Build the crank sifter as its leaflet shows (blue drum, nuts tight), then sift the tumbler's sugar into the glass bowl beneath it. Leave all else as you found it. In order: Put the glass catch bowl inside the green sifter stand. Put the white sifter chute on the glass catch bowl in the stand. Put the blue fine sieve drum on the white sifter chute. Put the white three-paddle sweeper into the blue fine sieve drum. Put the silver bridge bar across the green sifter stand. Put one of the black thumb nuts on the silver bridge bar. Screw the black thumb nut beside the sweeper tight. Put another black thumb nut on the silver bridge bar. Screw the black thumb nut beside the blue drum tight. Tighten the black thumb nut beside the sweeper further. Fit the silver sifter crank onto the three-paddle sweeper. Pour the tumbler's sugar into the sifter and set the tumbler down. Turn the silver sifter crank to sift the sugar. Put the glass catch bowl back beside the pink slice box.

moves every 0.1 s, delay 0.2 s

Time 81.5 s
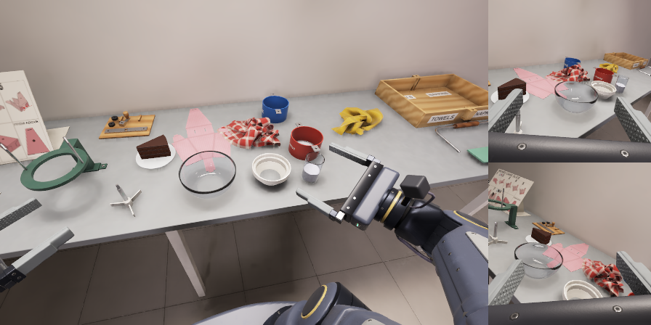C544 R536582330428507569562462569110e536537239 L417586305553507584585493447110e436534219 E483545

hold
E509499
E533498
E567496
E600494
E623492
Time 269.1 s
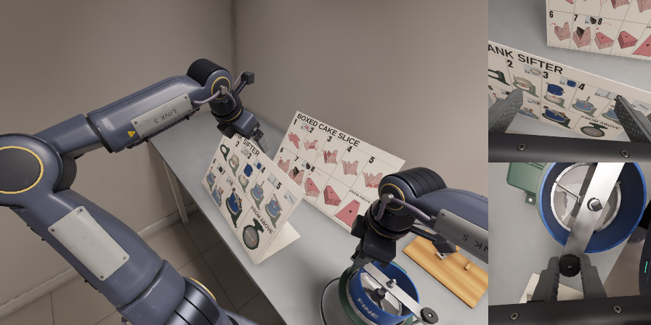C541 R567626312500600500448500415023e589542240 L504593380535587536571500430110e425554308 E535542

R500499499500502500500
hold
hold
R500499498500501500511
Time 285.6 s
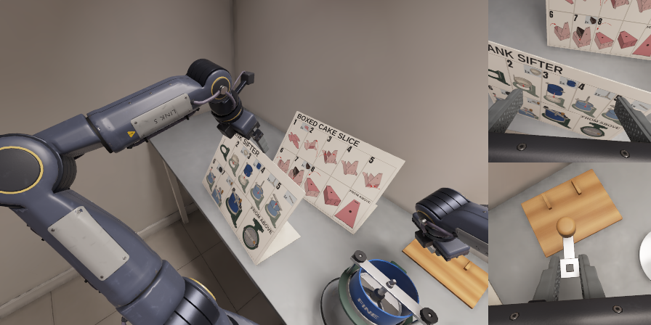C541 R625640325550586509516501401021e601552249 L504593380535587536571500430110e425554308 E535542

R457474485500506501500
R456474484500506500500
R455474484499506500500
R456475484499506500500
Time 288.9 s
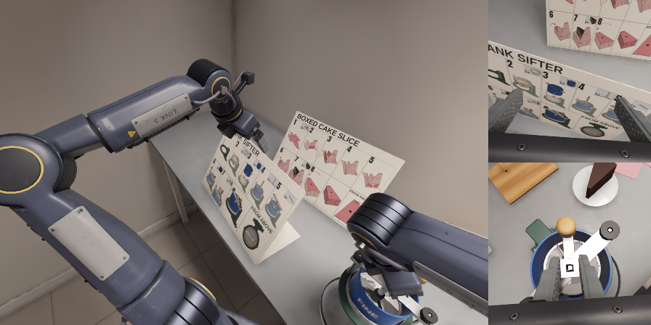C541 R580622297550587498497500400021e585539236 L505593380535587536571500430110e425554309 E535542

R500504498
hold
R500499499
hold
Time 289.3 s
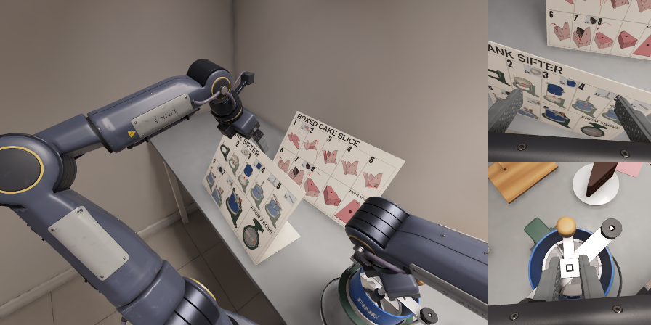C541 R580623297550586499497500400021e585539236 L505593380535587536571500430110e425554309 E535542

hold
hold
hold
hold
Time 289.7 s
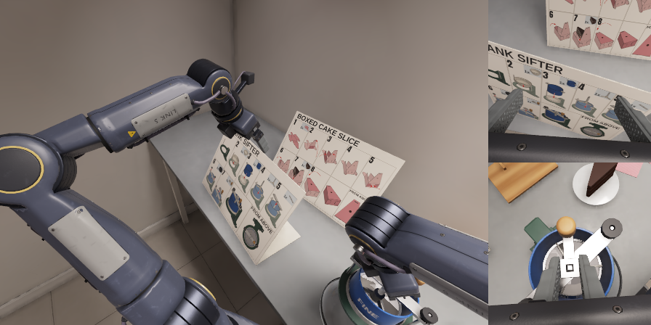C541 R580623297550587498497500400021e585540236 L505593380535587536571500430110e425554309 E535542

R501500498500500500513
hold
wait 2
R498490499500500500523
R494472498
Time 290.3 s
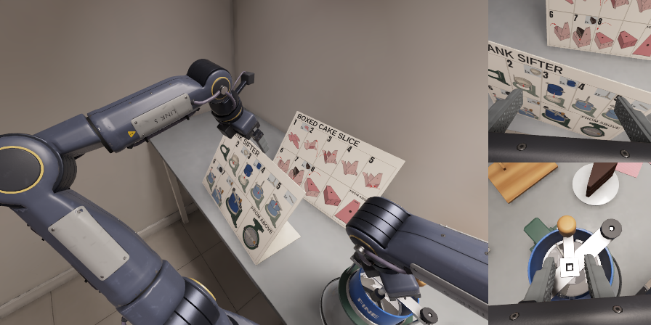C541 R580623297550587498497500400034e585540236 L505593380535587536571500430110e425554309 E535542

R487459498501500500522
R480455497
R481465497
R490483498
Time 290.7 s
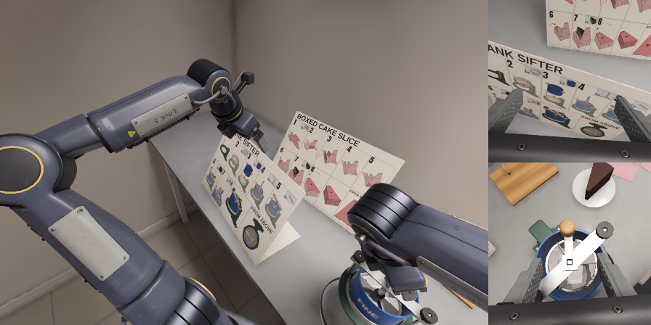C541 R576611297550587499497501400070e583538232 L505593380535587536571500430110e425554309 E535542

hold
hold
hold
R500500498
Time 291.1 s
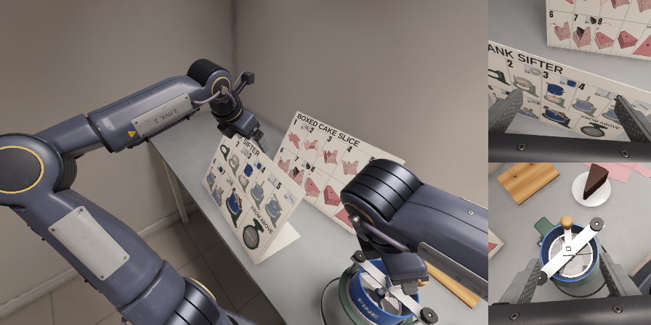C541 R572604297550587499497501400070e582538232 L505593380535587535571500430110e425554309 E535542

hold
R500500498
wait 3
B498504492
B493510478
B488518462
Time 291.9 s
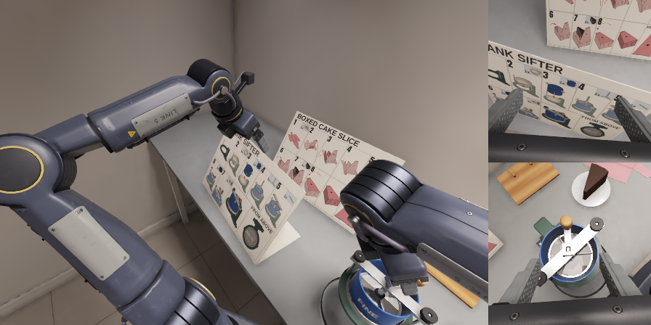C541 R572604297550587499497500400070e582538231 L505593380535587536571500430110e425554309 E535542

B485524449
B483529439
B481531434
B481532432
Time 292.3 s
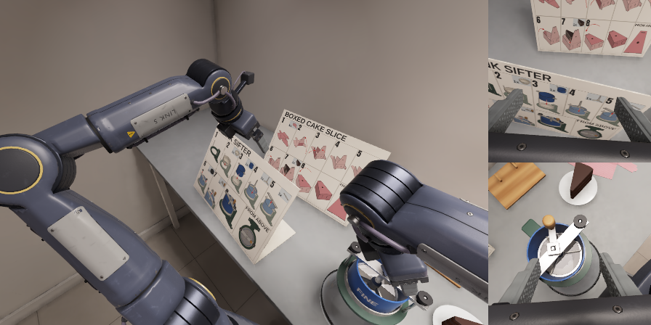C541 R572604297550587499497501400070e580538230 L504593380535587536571500430110e425554311 E535542

B483529438
B484525445
B488519459
B492512474
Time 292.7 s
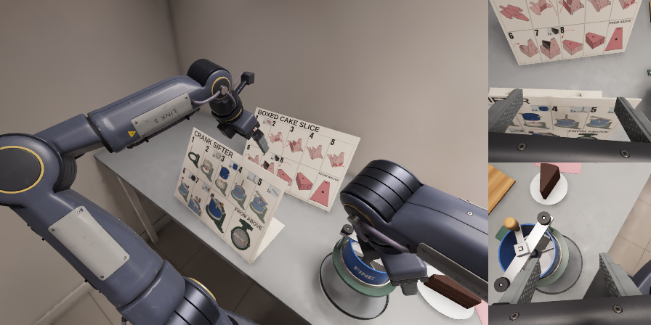C541 R572604297550587499497501400070e581538230 L505593380535587535571500429110e425554310 E535542

hold
hold
hold
hold
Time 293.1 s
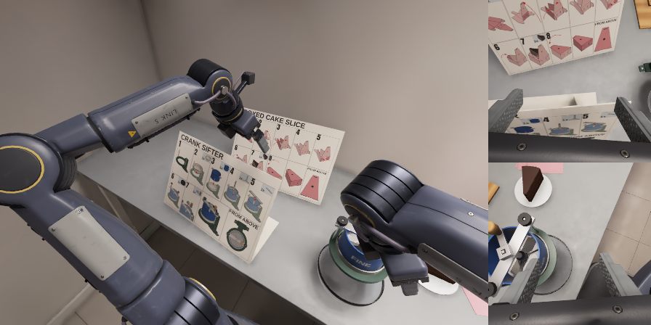C541 R572604297550587499497501400070e583537231 L505593380535587536571500430110e426554309 E535542

hold
hold
hold
R520506489499502497504
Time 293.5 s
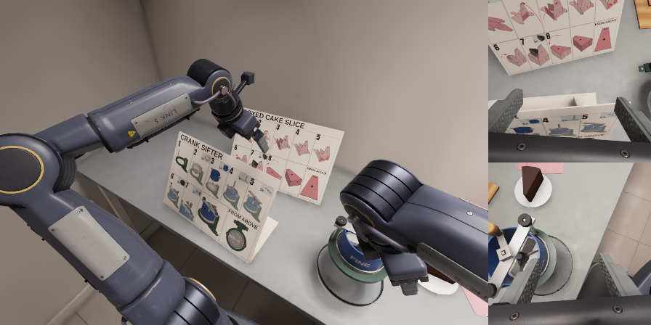C541 R572604297550587499497500400070e582538232 L505593380535587536571500430110e425554309 E535542

R539513479498504494507
R546515475498504493500
R545515475498504493510
R545515476498504493500
